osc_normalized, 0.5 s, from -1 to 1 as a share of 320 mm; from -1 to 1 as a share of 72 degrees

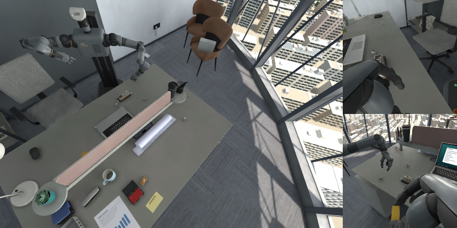R 372 -121 380, -57 24 -79, 56 82 -15, 11, tips 17 27 123, 25 65 125, 6 45 64, -14 43 57. L 391 390 114, -37 -22 -90, -66 75 9, 29, tips 17 -15 123, 26 -77 125, 6 -44 75, -13 -41 66. Base. Camera 1590 454 1358, -48 18 -86, 19 98 10

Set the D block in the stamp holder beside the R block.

[0.000, 0.000, 0.000, 0.000, 0.000, 0.000, 1.00, 0.000, 0.000, 0.000, 0.000, 0.000, 0.000, 0.000, 0.000, 0.000, 0.000, 0.000, 0.000, -0.079, 0.059, -0.111, -0.001, 0.003, -0.279, 0.39, 0.000, 0.000, 0.000, 0.000, 0.000, 0.000, 0.000, 0.000, 0.000, 0.000, 0.000, 0.000, 0.000, 0.000, 0.000]
